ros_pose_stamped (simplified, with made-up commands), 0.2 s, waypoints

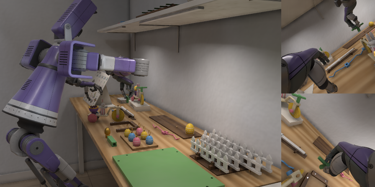R 454 -112 172, -11 -18 -98, 88 -47 -1, 8, tips 15 34 124, 23 58 125, 6 57 126, -10 43 56. L 448 212 136, 34 -24 -91, -75 51 -42, 75, tips 15 -1 124, 24 -92 125, 7 -92 125, -10 -40 66. Base. Camera -693 -1308 476, 72 68 -17, 69 -73 0
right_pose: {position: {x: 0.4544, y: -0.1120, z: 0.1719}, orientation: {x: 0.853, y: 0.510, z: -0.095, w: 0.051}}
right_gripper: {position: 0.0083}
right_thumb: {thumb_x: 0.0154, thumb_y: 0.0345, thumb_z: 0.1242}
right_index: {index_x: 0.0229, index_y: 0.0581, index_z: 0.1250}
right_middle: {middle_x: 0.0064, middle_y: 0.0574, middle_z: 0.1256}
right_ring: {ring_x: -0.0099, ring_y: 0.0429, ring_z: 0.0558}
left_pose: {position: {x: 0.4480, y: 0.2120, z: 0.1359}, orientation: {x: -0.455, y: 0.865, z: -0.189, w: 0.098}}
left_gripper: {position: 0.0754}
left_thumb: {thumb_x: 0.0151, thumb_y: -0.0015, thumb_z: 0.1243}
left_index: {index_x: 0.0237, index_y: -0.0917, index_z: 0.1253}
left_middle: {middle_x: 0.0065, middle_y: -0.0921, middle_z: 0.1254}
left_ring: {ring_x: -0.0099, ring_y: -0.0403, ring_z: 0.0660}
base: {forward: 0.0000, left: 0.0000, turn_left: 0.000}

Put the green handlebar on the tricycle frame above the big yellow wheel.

right_pose: {position: {x: 0.4455, y: -0.0811, z: 0.1799}, orientation: {x: 0.893, y: 0.437, z: -0.098, w: 0.043}}
right_gripper: {position: 0.0000}
right_thumb: {thumb_x: 0.0154, thumb_y: 0.0505, thumb_z: 0.1192}
right_index: {index_x: 0.0222, index_y: 0.0508, index_z: 0.1223}
right_middle: {middle_x: 0.0058, middle_y: 0.0492, middle_z: 0.1220}
right_ring: {ring_x: -0.0099, ring_y: 0.0425, ring_z: 0.0562}
left_pose: {position: {x: 0.4480, y: 0.2122, z: 0.1359}, orientation: {x: -0.455, y: 0.865, z: -0.189, w: 0.098}}
left_gripper: {position: 0.0752}
left_index: {index_x: 0.0235, index_y: -0.0913, index_z: 0.1252}
left_middle: {middle_x: 0.0065, middle_y: -0.0923, middle_z: 0.1254}
left_ring: {ring_x: -0.0099, ring_y: -0.0403, ring_z: 0.0661}
base: {forward: 0.0001, left: 0.0001, turn_left: 0.000}
